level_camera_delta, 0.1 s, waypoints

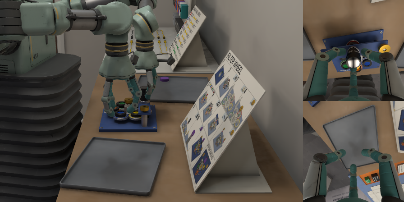R -88 415 1116, 0 100 0, 54 0 -84, 46, tips 0 -31 146, 27 16 147, -27 15 146. L -20 474 1429, 0 100 0, 38 0 -93, 44, tips 0 30 147, 26 -15 146, -26 -15 147. Base. Camera 573, 0 33 94, 100 -1 0

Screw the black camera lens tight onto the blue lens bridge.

R500500500500499500499t500501500i500500500m500500500 L500501500500449500499t500500500i500500500m500500500 B500500500
